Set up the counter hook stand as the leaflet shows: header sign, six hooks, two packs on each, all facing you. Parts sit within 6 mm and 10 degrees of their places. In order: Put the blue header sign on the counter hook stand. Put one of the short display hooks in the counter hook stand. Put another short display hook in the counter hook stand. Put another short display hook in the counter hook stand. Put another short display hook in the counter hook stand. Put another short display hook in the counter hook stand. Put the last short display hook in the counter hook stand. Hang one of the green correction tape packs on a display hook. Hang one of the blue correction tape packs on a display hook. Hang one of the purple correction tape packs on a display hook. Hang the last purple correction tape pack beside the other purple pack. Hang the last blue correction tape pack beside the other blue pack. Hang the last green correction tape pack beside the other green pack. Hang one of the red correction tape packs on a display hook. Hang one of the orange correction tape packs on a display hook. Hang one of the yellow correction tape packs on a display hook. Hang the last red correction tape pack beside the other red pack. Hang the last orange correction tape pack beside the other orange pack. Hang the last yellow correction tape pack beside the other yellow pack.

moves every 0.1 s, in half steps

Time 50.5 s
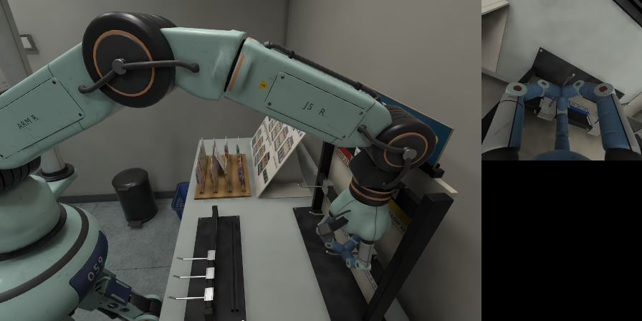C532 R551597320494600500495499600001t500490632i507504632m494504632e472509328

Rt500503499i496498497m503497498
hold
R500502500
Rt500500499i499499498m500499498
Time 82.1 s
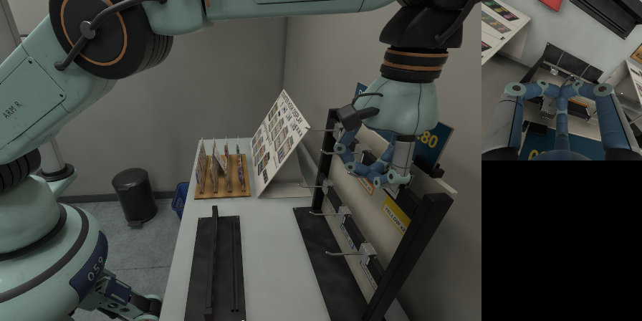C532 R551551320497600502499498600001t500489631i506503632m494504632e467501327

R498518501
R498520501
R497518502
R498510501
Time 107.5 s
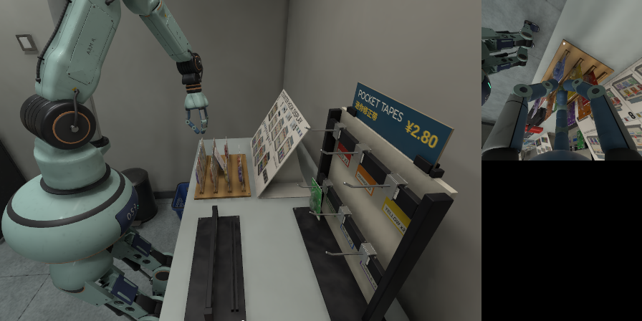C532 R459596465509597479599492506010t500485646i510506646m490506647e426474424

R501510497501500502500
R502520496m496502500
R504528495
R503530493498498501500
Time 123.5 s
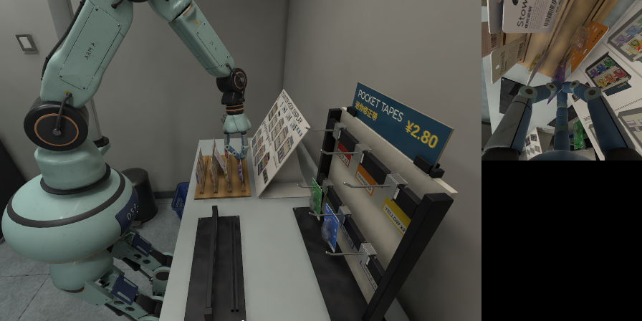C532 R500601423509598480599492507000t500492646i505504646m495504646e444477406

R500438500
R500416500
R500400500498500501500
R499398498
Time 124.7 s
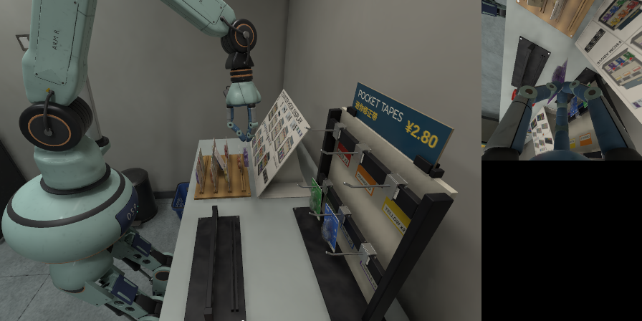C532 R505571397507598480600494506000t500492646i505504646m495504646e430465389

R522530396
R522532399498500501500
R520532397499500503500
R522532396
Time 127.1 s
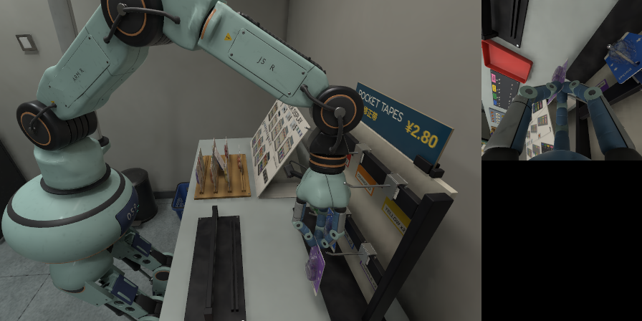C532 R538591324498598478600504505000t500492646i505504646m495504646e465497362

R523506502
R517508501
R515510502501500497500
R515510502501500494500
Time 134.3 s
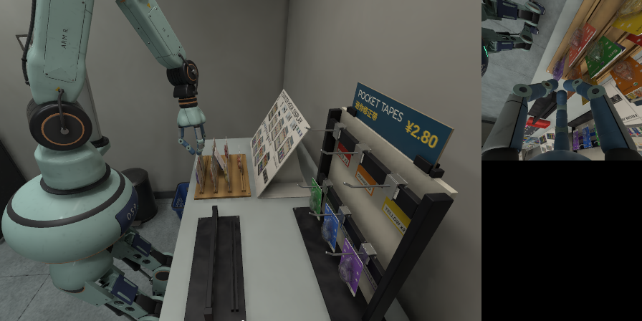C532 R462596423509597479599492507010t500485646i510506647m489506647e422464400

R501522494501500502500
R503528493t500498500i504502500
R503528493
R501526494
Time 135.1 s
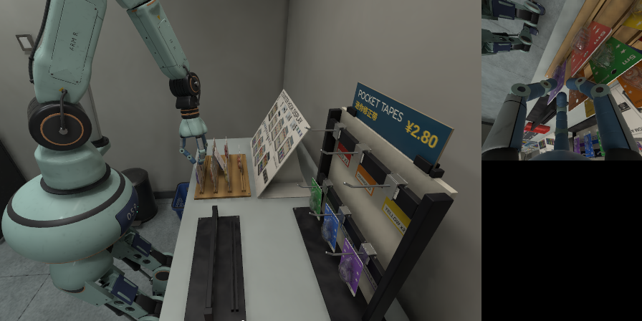C532 R462604421508598480600493507018t500483646i515508647m485508647e428467404

Rt500504500i496498500m505497500
hold
Rt500504500i496498500m505497500
Rt500504500i495497500m505497499
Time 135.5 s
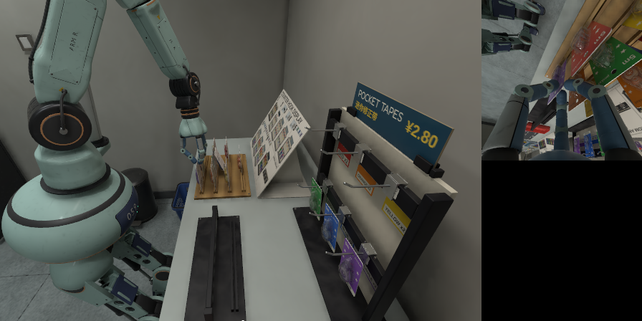C532 R462604421508598480600493507009t500487646i511506647m490506647e428467404

Rt500504500m505497499
Rt500504500i495497500m505497500
Rt500501500i495497500m501500500
Rt500502499i496498498m503498498
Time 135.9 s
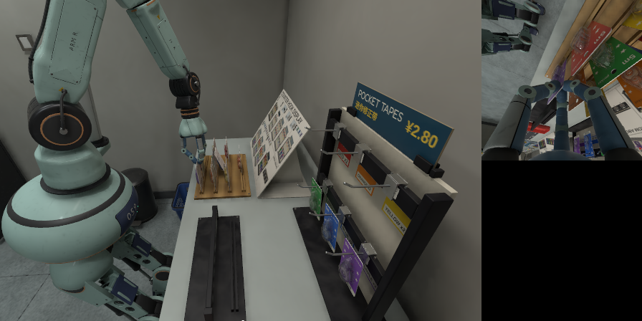C532 R462604421508598480600493507003t500489647i507504648m493505648e428467404

Rt500508496i490494493m510494493
Rt500514492i484490488m517490488
R500494500t500515491i482489486m519489486
R500484500
R500468500
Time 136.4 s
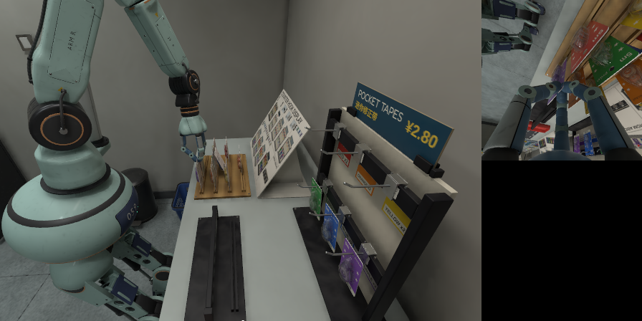C532 R462602421508598480600493507000t500491646i505503646m495503646e427466403

R497448499t500514493
R497424499
R500406500
R502398499
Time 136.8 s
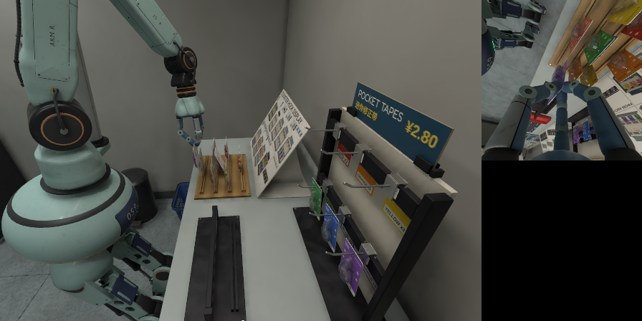C532 R462584421509598480599492507000t500491646i505503646m495504646e416461394

R501400497
R509418485498502501500
R524448459
R541474434
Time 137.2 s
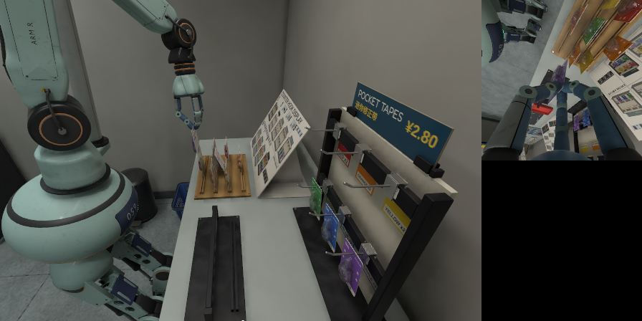C532 R465569415508598480600493506000t500491646i505503646m495504646e405458385

R551494416499500503500
R556506408
R556514405498500501500
R555522407
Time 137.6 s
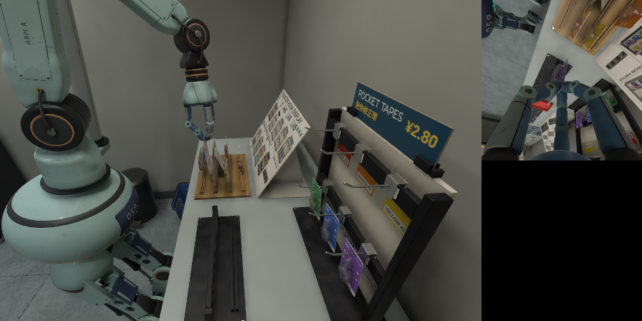C532 R477571395506598481600495506000t500491646i505503646m495504646e407458384

R555528407497502502500
R556528408
R556530408
R554530409497500499500
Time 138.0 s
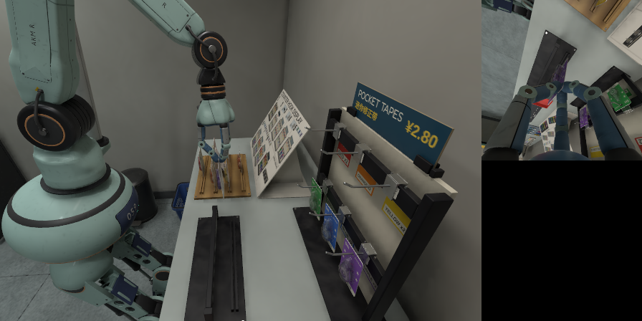C532 R488577375504598480600497505000t500491646i505503646m495503646e417460384

R553532408
R555532407498500501500
R555532407
R555532407497500499500
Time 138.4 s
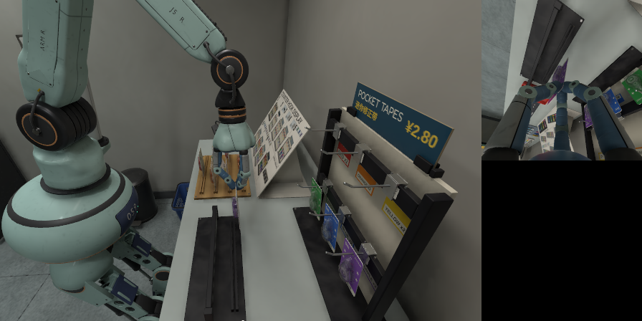C532 R500583355503598480600498505000t500491646i505503646m495504646e431466379

R554532409496500500500
R555532407
R555534407498500501500
R555532411
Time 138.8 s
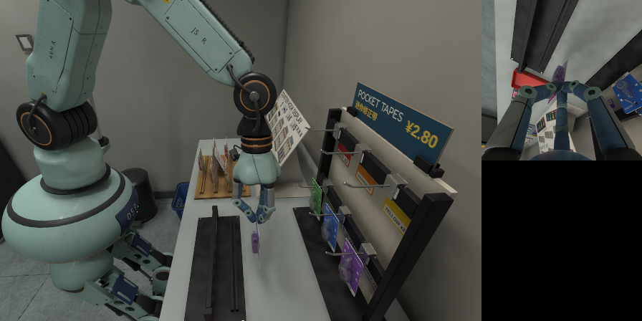C532 R511589335501598480600500505000t500491646i505503646m495503646e444474370

R559530418498500501500
R566524435
R573518459
R568510481
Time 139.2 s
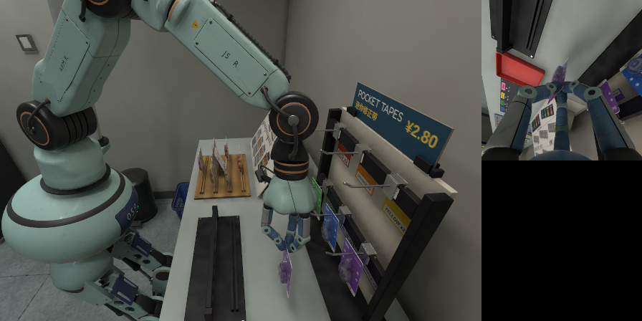C532 R523593323500598479600501505000t500491646i505503646m495503646e455486363

R552506496
R532502501
hold
hold
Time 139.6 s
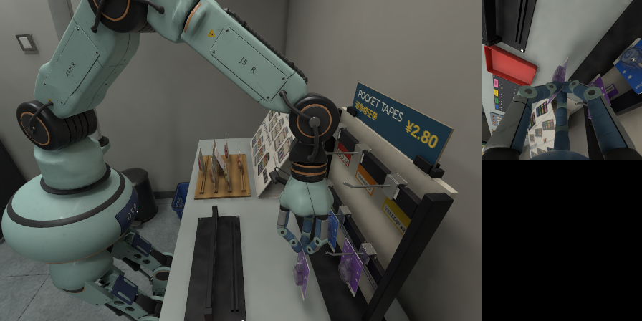C532 R531594323501598479600500505000t500491646i505503646m495503646e460491362

hold
R511494503498502501500
R527490505498502504500
R538488507499502506500
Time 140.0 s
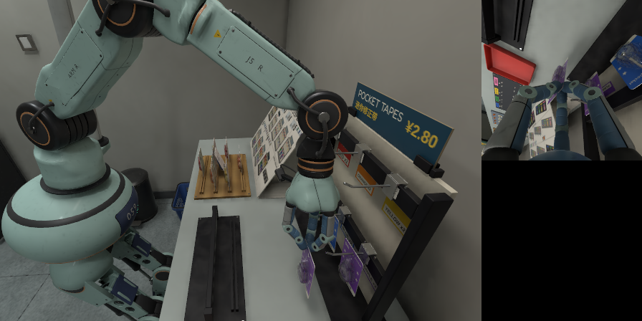C532 R535592323499598478600502504000t500491646i505503646m495503646e461492362

R542486507500502507500
R534494505
R524504504
R518508503
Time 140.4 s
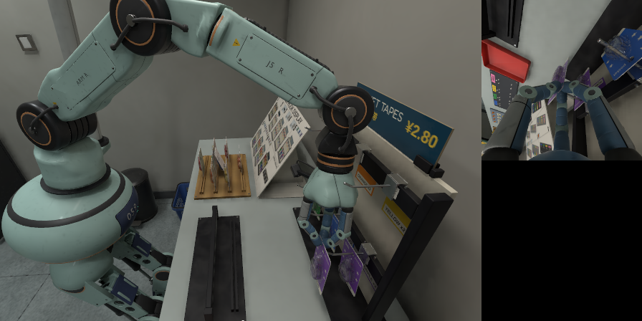C532 R541592324496597478600505503000t500491646i505503646m495503646e467499362

R517510501501500497500
R517510501501500494500
R516510499500500493500
R516506499500500493500
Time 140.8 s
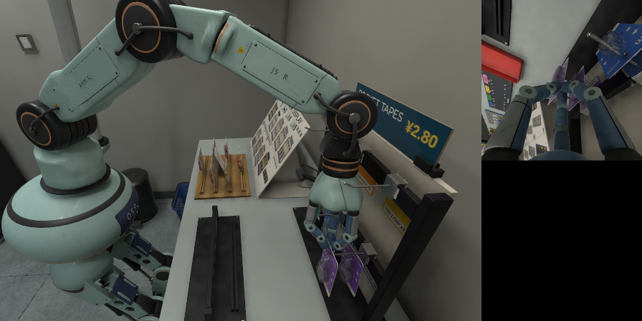C532 R545594324500598478600501503000t500491646i505503646m495503646e468502362

R517504501501500490500
R515502502501500487500
R515500502501500487500
R513500501500500488500
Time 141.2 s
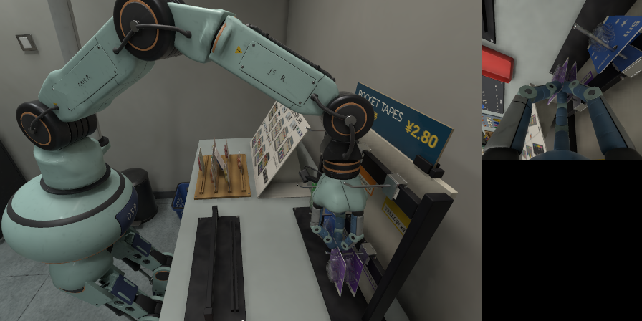C532 R549594325508597479600493503000t500491646i505503646m495503646e468501362

R512502500501500490500
hold
hold
R501500502
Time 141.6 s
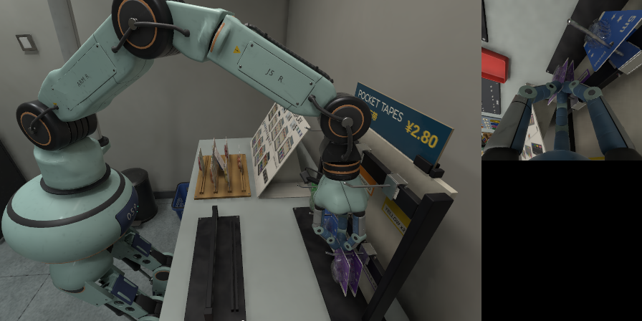C532 R550594325511597479599489503000t500491646i505503646m495503646e467500362

hold
hold
hold
hold
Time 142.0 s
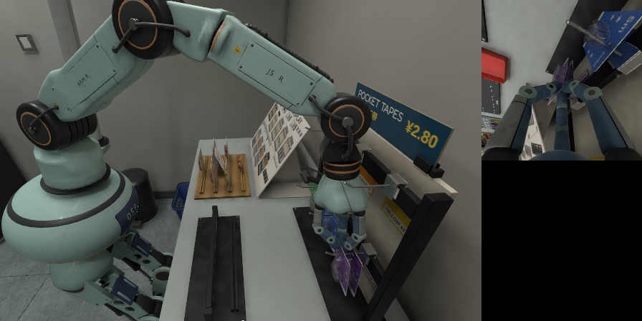C532 R550594325511597479599489503000t500491646i505503646m495503646e467500362

Rt500494500i503502501m497501501
Rt500495499
Rt500495499
Rt500494499
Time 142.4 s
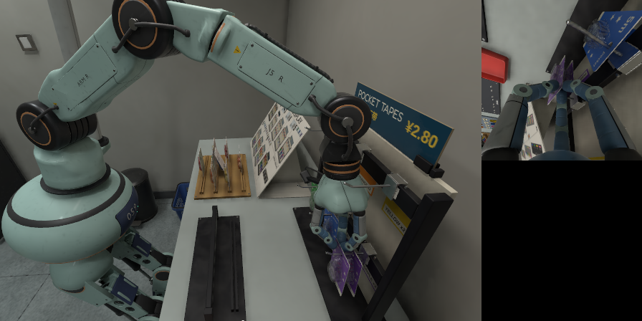C532 R550594325511597479599489503006t500486645i508505647m492504647e467500362

Rt500497501
Rt500499501
hold
hold
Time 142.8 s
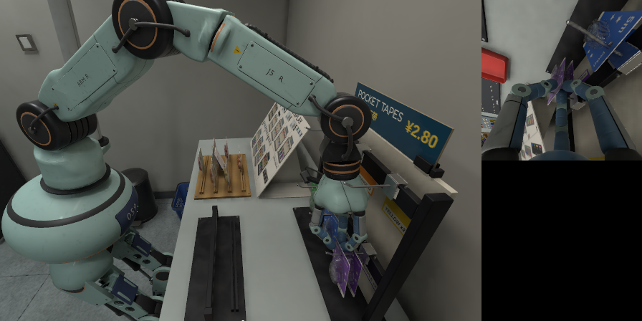C532 R550594325511597479599489503007t500484646i508505647m492505647e467500362

hold
hold
R499490503
R498480508
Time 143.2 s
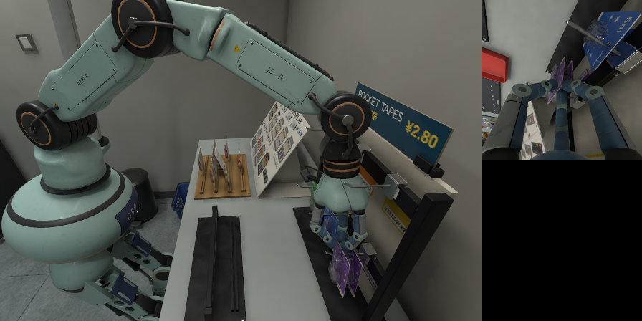C532 R550593325511597479599489503007t500484646i508505647m492505647e467500362

R497476511
R498478508
R500486504
hold
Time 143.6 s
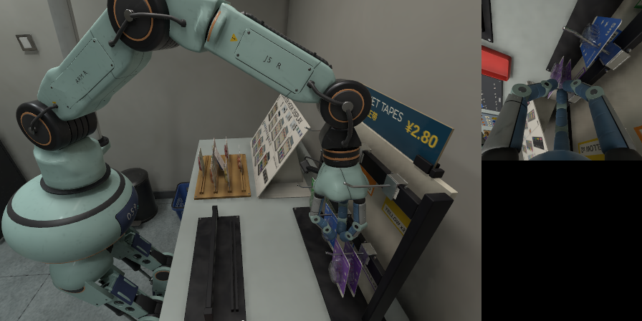C532 R550589327511597479599489503007t500484646i508505647m492505647e466498363

hold
hold
R485500498t500491501i513507500m487508500
R465500496t500488501i515508500m485509500
R440496495498498501500t500490500m486508500
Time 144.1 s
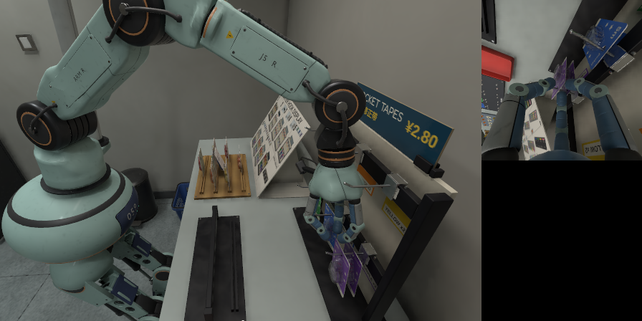C532 R546589326511597479599489503023t500477647i516509647m484509647e463495363

R417496496499496503500
R403496507502494506500
R402496524504492510500
R423496553510488515500
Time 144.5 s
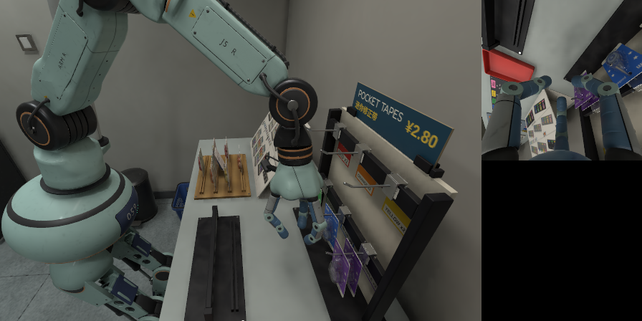C532 R527589329509598480599492507038t500473646i523513647m477513647e452482365

R442496581516484518500
R456498596519484519500
R462498602519484519500
R465496602521482518500
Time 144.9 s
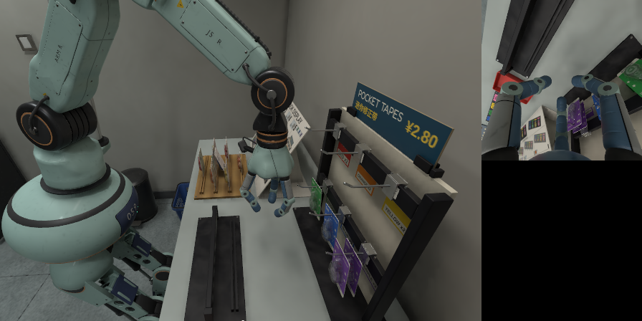C532 R516588345500600491598502517038t500473646i523513647m476513647e448477371

R463498603522482517500
R464498601521482515500
R464498601521482515500
R463498603524482516500
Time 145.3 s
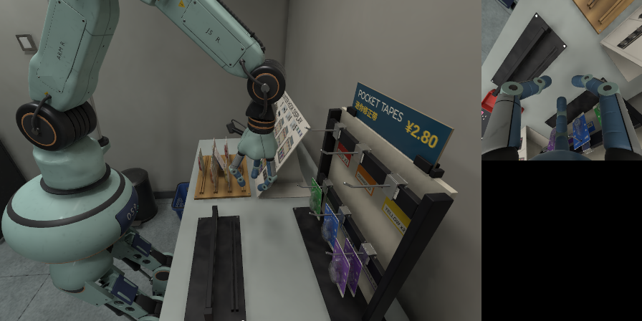C532 R507587371488599507594510533038t500473646i523513647m476513647e446475377

R464498605524484516500
R464498605525484513500
R463498603525482513500
R462496602525482513500
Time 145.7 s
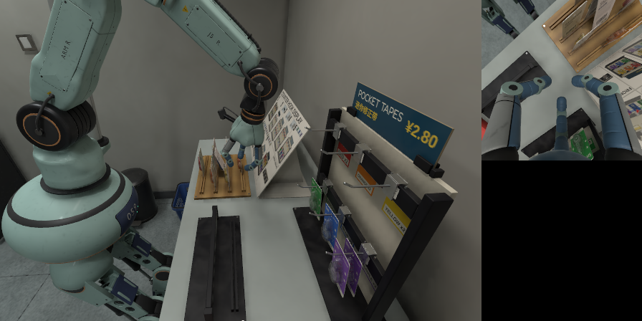C532 R499587394476595521588512547038t500473646i523513647m476513647e446475382

R465498602526484512500
R465498602526486512500
R465498602526486512500
R464502601527486509500
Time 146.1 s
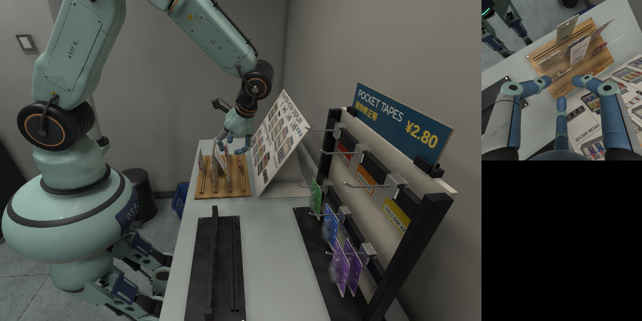C532 R491586416466588534581509558038t500473646i523513647m476513647e447476388

R466508592526486507500
R475530573520490506500
R485552547512494504500
R495564522507496503500
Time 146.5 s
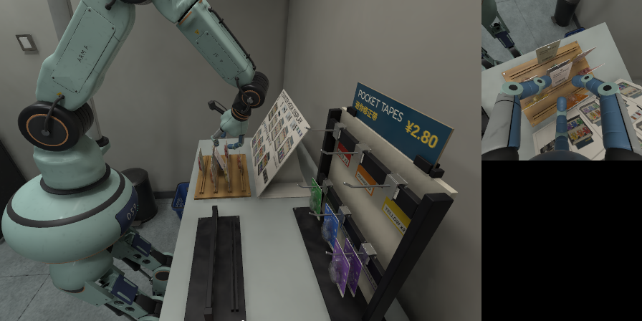C532 R485592431459581542576504565038t500473646i523513647m476513647e451480393

R500566507
R500556500
R500540500502502499500
R500520500
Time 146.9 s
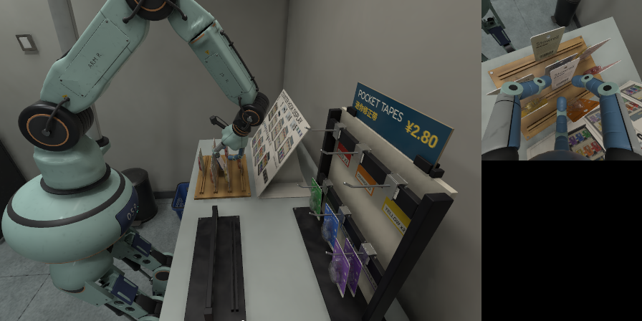C532 R485604432459580544575503566038t500473646i523513647m476513647e458487394

hold
hold
R498514501497498499500t500498500i502501500m498501500
R499528503496498498500
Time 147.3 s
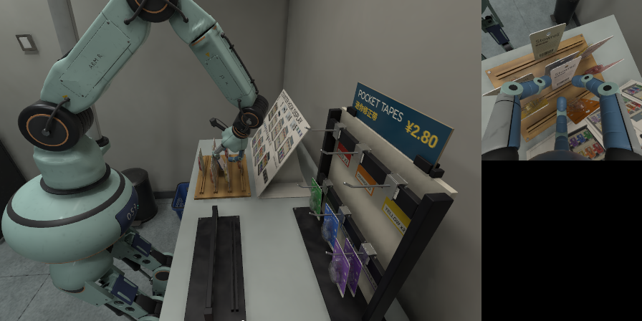C532 R485606432459580543575503566038t500473646i523513647m476514647e459488395

R502538503496498498500
R501540502
R500534500
R500526500
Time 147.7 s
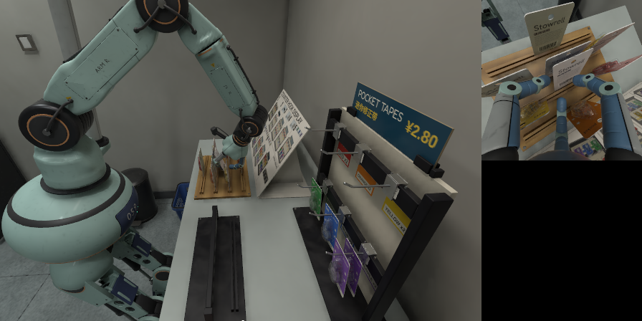C532 R485614433459581541575504566042t500471646i525514647m475514647e463492396

R500520500
R500516500
R498510501
R498504504
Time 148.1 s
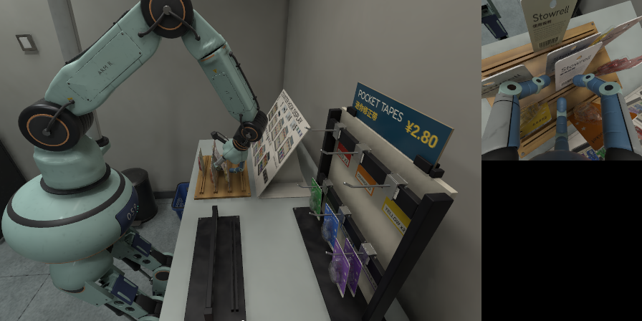C532 R485618433459581541575504566042t500471646i525514647m474514647e464495396

R498500508
R499498510
R501498509
R503496505
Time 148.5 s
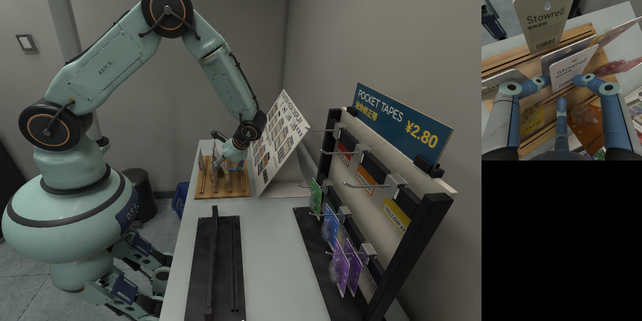C532 R485618435459581541575504566042t500471646i525514647m474514647e464495397

R504494502499502498500
R503492501496504498500
R503490501492506495500
R503488501491508494500
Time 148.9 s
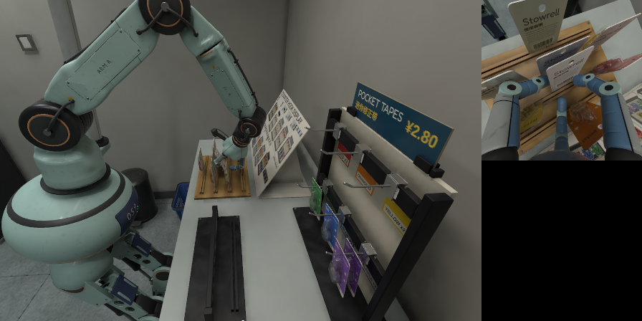C532 R485616435462583540577504564042t500471646i525514647m474514647e462492398

R502488499491508494500
R502492499490508495500
R502492499489510493500
R502492499489510493500
